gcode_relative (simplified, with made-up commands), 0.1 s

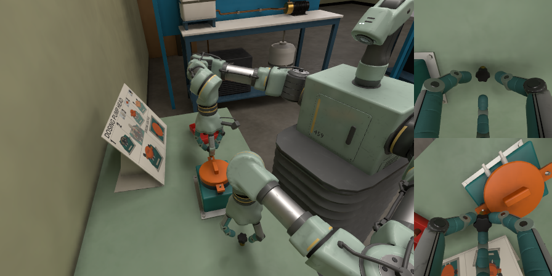R 404 -232 159, 0 0 -100, 99 15 0, 24, tips 0 -20 146, 17 9 146, -17 10 146. L 457 37 72, 0 0 -100, -20 98 0, 44, tips 0 30 147, 26 -15 147, -26 -15 147. Base. Camera 679 316 669, -35 -72 -60, -88 48 -7

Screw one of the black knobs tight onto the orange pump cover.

T1 G91 G1 X0.0 Y-0.3 Z-0.3 A0.0 B0.0 C0.0 S8.6
T2 G91 G1 X0.0 Y0.0 Z0.0 A0.0 B0.0 C0.0 S44.2
